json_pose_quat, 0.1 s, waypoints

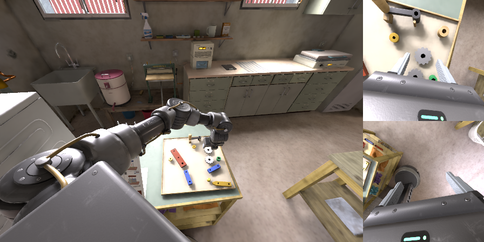R 450 -469 1202, 0 0 -100, 0 -100 0, 110. L 643 188 872, 28 23 -93, 64 -77 0, 67. Base. Head 35 41. Camera 119 47 1545, 61 43 -66, 57 -82 0
{"right": {"position": [0.450, -0.469, 1.202], "rotation": [0.000, -1.000, 0.000, 0.000], "gripper": 0.110}, "left": {"position": [0.643, 0.188, 0.872], "rotation": [0.064, -0.925, -0.333, -0.172], "gripper": 0.067}, "base": [0.000, 0.000, 0.000], "head": [0.611, 0.724]}

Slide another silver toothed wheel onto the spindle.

{"right": {"position": [0.449, -0.468, 1.203]}, "left": {"position": [0.645, 0.187, 0.870], "rotation": [0.062, -0.924, -0.334, -0.174]}, "base": [0.000, 0.000, -0.001], "head": [0.603, 0.724]}
